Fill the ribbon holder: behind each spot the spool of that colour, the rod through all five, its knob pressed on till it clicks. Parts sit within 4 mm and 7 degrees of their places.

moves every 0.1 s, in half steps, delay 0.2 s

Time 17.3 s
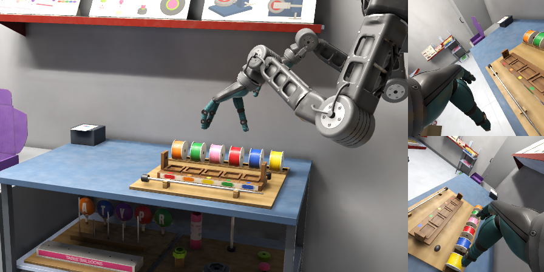C513 R564561671501600499404501527096t515488623i521606624m504606625r487607622e670549670 L521575593501600500596499472096t515512623i521394624m504394625r487393622e581552506

hold
R495510487 L514506488
R488524463 L537518470
R483540439 L556530452
R480550425 L570536440
R479554419 L576538437
R479554414 L577538434
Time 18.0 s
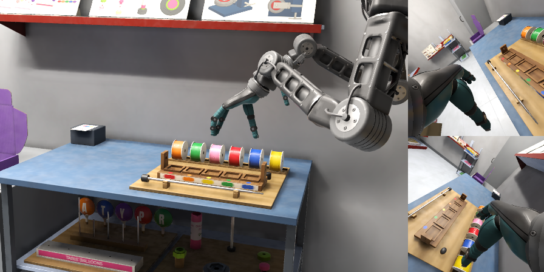C513 R562566664501600499404501527096t515488623i521606624m504606625r487607622e669550667 L528579587501600500596500472096t515512623i521394624m504394625r487393622e587552499

R481552413 L577538434e556460416
R483550412 L577540434e551452418
R486548411e488510459 L578540436e549446424
R490546409e482508482 L577540439
R493544410e473506505 L576540437500500500500
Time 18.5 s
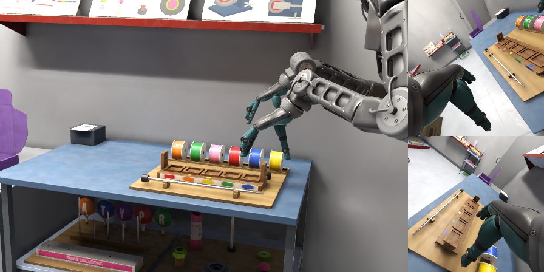C513 R557580641501600500404501527096t515488623i521606624m504606625r487607622e666554654 L548589569500600500596500472096t515512623i521394624m504394625r487393622e604543476

R491544411e467508505 L575542435
R491546411e460510500 L577540434
R490546409500500500500e450510498 L577536434
R486546411e438508502 L577532434
R485548413e441508489 L579528434
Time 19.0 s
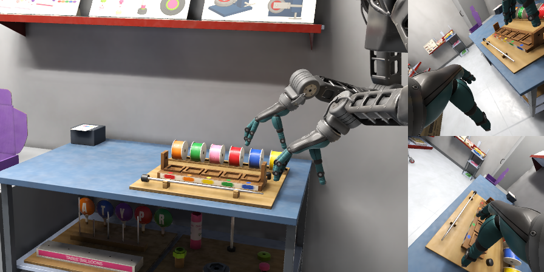C513 R554594613501600500404501527096t515488623i521606624m504606625r487607622e658556652 L572601550500600500596500472096t515512623i521394624m504394625r487393622e614526459

R487546421e459506467 L578524432
R491538433e474504457 L579522431e488444472
R494524456e485502470 L581520430e463454476
R495510482 L579516431e460462482
L571514437e468474489
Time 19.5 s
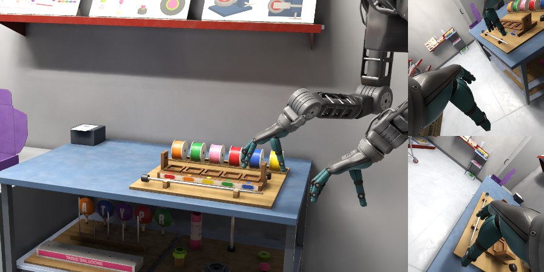C513 R551605594500600500404500527096t515488623i521606624m504606625r487607622e645558646 L591607533500600500596500472096t515512623i521394624m504394625r487393622e616509449

L562512446e479484495
L540508464e489490496
L519504484500500500500e496498500
hold
hold
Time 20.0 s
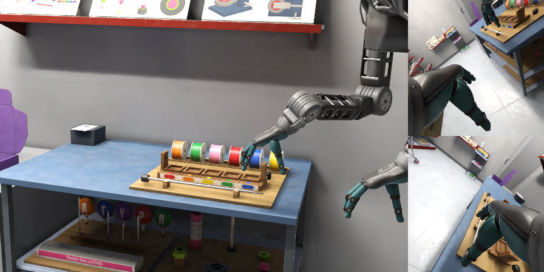C513 R550606591500600500404500527096t515488623i521606624m504606625r487607622e644558644 L609610518500600500596500472096t515512623i521394624m504394625r487393622e609502446

hold
R500502500 L499496503
Re500488500 L499488503e500490500
R500500500e500478500 L500480500e502480499
Re500476500 L501478497e503476501
R500500500e500482500 L500484500e500484500
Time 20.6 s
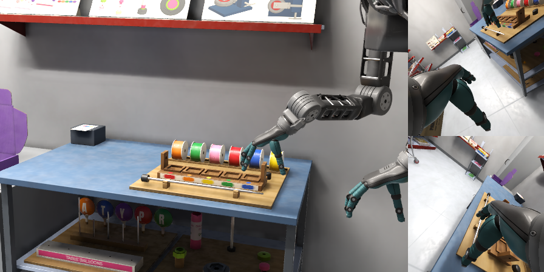C513 R550606592500600500404500527096t515488623i521606624m504606625r487607622e644558644 L609609518500600500596500472096t515512623i521394624m504394625r487393622e608501446

Re500490500 L500492500e500492500
hold
hold
hold
hold
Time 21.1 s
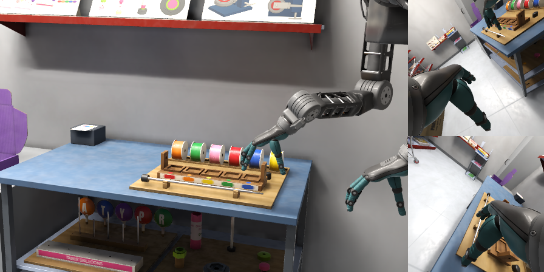C513 R550606591500600500404500527096t515488623i521606624m504606625r487607622e644554644 L609606518500600500596500472096t515512623i521394624m504394625r487393622e608497446

B502500497
B505500491
B509500485
B514500478
L498500501 B518500471
B523501465
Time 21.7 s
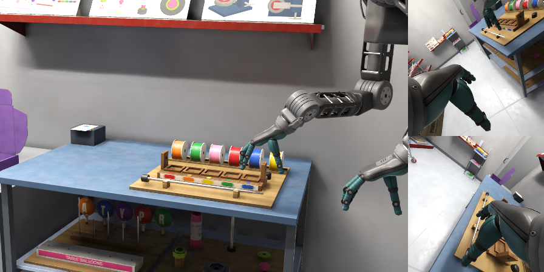C513 R549606594500600500404500530096t515488623i521606624m504606625r487607622e644554645 L606605519500600500595500470096t515512623i521394624m504394625r487393622e603497448

B527502459
B531503453
B536505447
B541507442
B545509438
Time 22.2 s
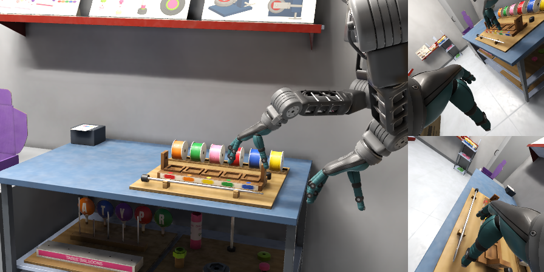C513 R539606609500600500410500543096t515488623i521606624m504606625r487607622e640554646 L585605527500600500590500457096t515512623i521394624m504394625r487393622e572497457

B548512434
B552516429
B555520426
B557525423
B559529420
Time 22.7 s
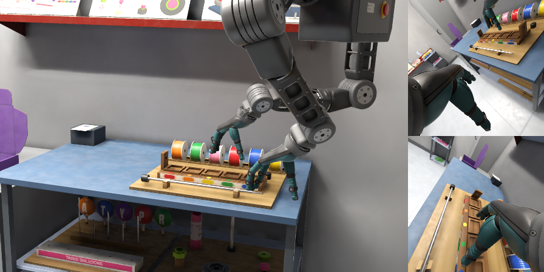C513 R522606635500600500422501563096t515488623i521606624m504606625r487607622e629554647 L548606544500600500577500436096t515512623i521394624m504394625r487393622e518497479

B559534418
B558539417
B557543416
B554547416
B551550416
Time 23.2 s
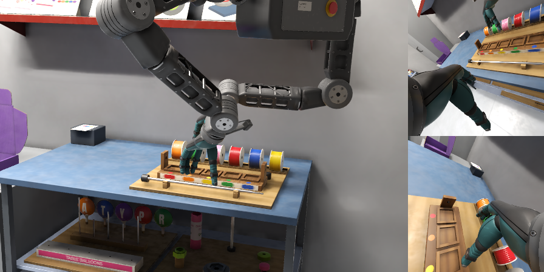C513 R504606665500600499445501584096t515488623i521606624m504606625r487607622e609554644 L500605571500600500555500416096t515512623i521394624m504394625r487393622e453497517

B547552417
B542554418
B537554420
B533554422
B528553425
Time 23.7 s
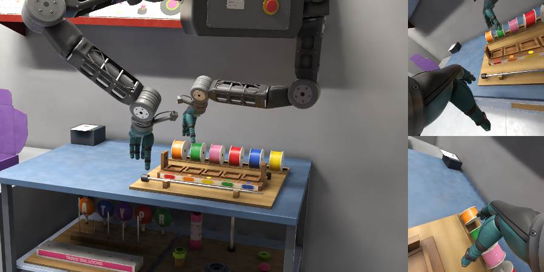C513 R489606691500600500474500597096t515488623i521606624m504606625r487607622e583554637 L456605602500600500525500403096t515512623i521394624m504394625r487393622e394497566

B522551428
B518547432
B515544436
B511541441
B507537446
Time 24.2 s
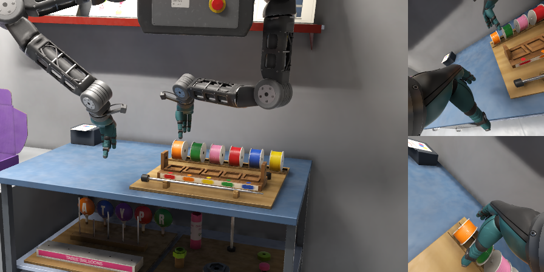C513 R481606705500600499502501600096t515488623i521606624m504606625r487607622e557554628 L425605629500600500498500400096t515512623i521394624m504394625r487393622e356497613

B505532452
B504527457
B502523463
B501519469
B501515476
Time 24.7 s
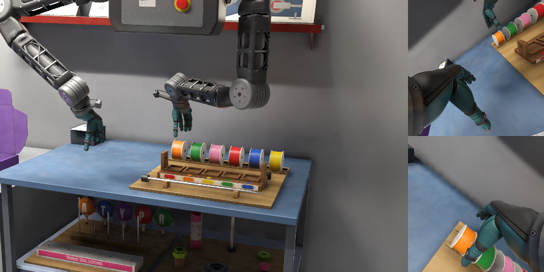C513 R479606712500600500522500598096t515488623i521606624m504606625r487607622e538554621 L409605648500600500478500402096t515512623i521394624m504394625r487393622e338497645

B500511483
B500507489
hold
hold
hold
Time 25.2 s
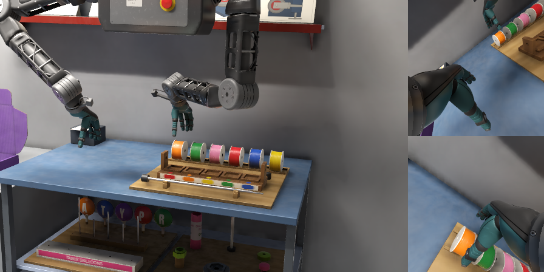C513 R479606713500600500530500595096t515488623i521606624m504606625r487607622e530554618 L404605656500600500470500405096t515512623i521394624m504394625r487393622e333497659

hold
hold
hold
hold
R495540498t500511501i500489501m500488500r500488500
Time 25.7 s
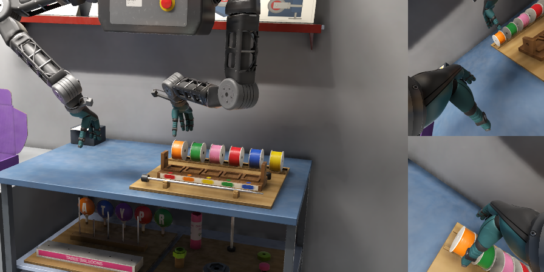C513 R479606713500600500530500595096t515488623i521606624m504606625r487607622e530554618 L404605656500600500470500405096t515512623i521394624m504394625r487393622e333497659

R490580498500498500500
R492586497t500513501i500487500m500488500r500489500
R497568499t500512500i500489500m500488500r500488500
R500546500t500504500i500499500m500499500r500494500
R501528497t500508501i500496501m500499500r500497500
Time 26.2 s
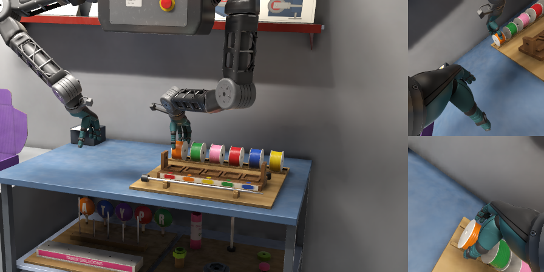C513 R478621713500600500529500596076t515501625i521591625m504593625r488593622e528554619 L404605656500600500470500405096t515512623i521394624m504394625r487393622e333497659

Rt501518501i500493501m500498500r500499500
Rt501520501i500490501m500496500
R501502497t501519500m500495500
R501500497
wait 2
R495472487
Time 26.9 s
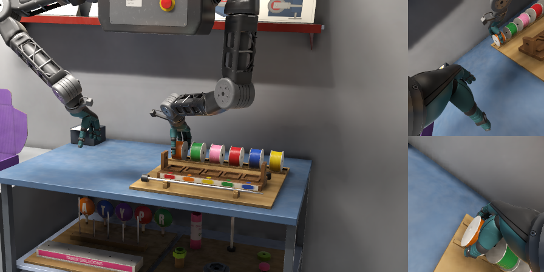C513 R478625713500600500529500596074t515503625i521592626m504592625r487592621e527554620 L404606656500600500470500405096t515512623i521394624m504394625r487393622e333497659

R491446469e511500472
R482442442e513498455
R482452420e511494438
R500464406e526488427
R530474409e547484425
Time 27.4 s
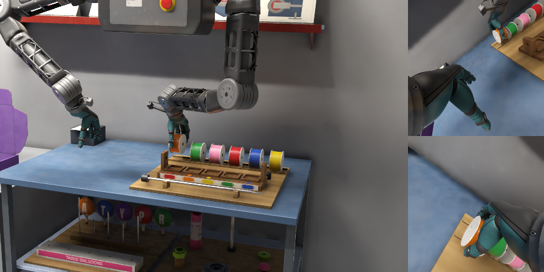C513 R475615704500600500529500596074t516503625i521592626m504592625r487592621e529554614 L404605656500600500470500405096t515512623i521394624m504394625r487393622e333497659

R564484423t499518500e566478431
R582492436e579472438
R585498437e583464443
R573504427e575458444
R539512413e550458444
